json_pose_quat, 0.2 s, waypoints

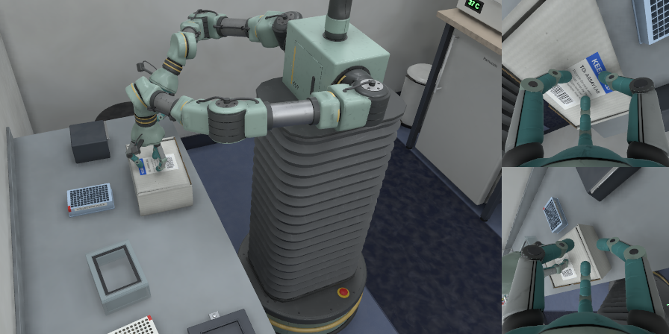R 523 -224 982, 60 24 -76, -71 -27 -65, 40, tips 0 -28 146, 24 14 147, -24 14 147. L 559 -64 919, 1 0 -100, 100 -7 1, 47, tips 0 31 145, 27 -16 146, -28 -16 146. Base. Camera 737 1014 1842, -32 -68 -66, -92 39 4
{"right": {"position": [0.523, -0.224, 0.982], "rotation": [0.285, -0.774, 0.532, -0.193], "gripper": 0.040, "thumb": [0.000, -0.028, 0.146], "index": [0.024, 0.014, 0.147], "middle": [-0.024, 0.014, 0.147]}, "left": {"position": [0.559, -0.064, 0.919], "rotation": [0.004, 0.732, 0.681, 0.003], "gripper": 0.047, "thumb": [0.000, 0.031, 0.145], "index": [0.027, -0.016, 0.146], "middle": [-0.028, -0.016, 0.146]}, "base": [0.000, 0.000, 0.000]}

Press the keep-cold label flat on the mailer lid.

{"right": {"position": [0.524, -0.224, 0.982], "rotation": [0.286, -0.773, 0.532, -0.193]}, "left": {"position": [0.559, -0.064, 0.916], "rotation": [0.000, 0.732, 0.681, 0.000], "gripper": 0.056, "thumb": [0.000, 0.037, 0.148], "index": [0.031, -0.017, 0.147], "middle": [-0.031, -0.018, 0.147]}}
